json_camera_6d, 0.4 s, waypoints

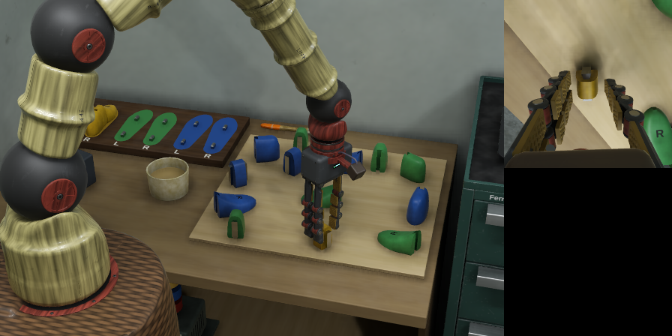R 143 112 1664, 2 85 53, 76 -36 54, 43. Base. Camera 1822, -2 -85 -53
{"arm": {"position": [0.143, 0.112, 1.664], "rotation": [-0.652, -0.395, 0.647, 0.758, -0.359, 0.545], "gripper": 0.043}, "base": [0.000, 0.000, 0.000]}

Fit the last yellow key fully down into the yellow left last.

{"arm": {"position": [0.142, 0.112, 1.666], "rotation": [-0.652, -0.395, 0.647, 0.758, -0.359, 0.545], "gripper": 0.043}, "base": [0.000, 0.000, 0.000]}
